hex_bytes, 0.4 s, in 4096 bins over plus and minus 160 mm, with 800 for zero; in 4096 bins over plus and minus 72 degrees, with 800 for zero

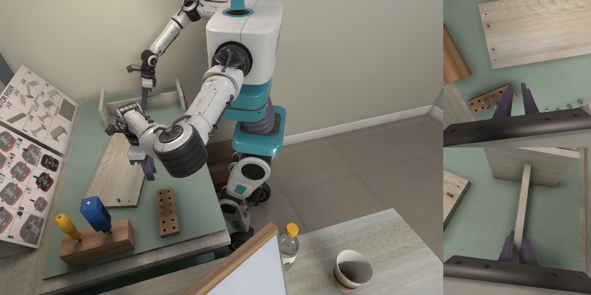R -441 735 1110, -33 94 -9, -27 0 96, 16. L -272 668 575, 0 100 1, -1 -1 100, 23. Base. Camera 1534, -3 69 72, 100 4 0

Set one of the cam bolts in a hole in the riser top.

800800800800800800FFF65B41787E800800800D1C800800800
